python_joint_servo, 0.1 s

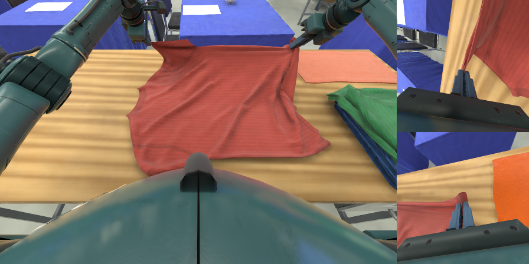R joints 82 41 -65 49 85 -67 -5, 703 -355 930, 54 26 -80, 20 -96 -18, 4. L joints 78 17 -53 51 45 -76 -65, 734 191 931, 56 -1 -83, -83 -1 -56, 3. Torso joints 297. Base. Head 0 54. Camera 102 0 1215, 59 0 -81, 0 -100 0
right.servo_j([1.434, 0.709, -1.131, 0.857, 1.485, -1.166, -0.081])
right.gripper.move(0.004)
left.servo_j([1.368, 0.290, -0.928, 0.886, 0.783, -1.326, -1.126])
left.gripper.move(0.003)
torso.move(0.297)
base.move(0.000, 0.000, 0.000)
head.move(0.000, 0.943)

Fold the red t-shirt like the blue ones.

right.servo_j([1.406, 0.675, -1.135, 0.781, 1.457, -1.118, -0.112])
right.gripper.move(0.002)
left.servo_j([1.369, 0.277, -0.933, 0.876, 0.771, -1.323, -1.116])
left.gripper.move(0.002)
head.move(0.002, 0.942)
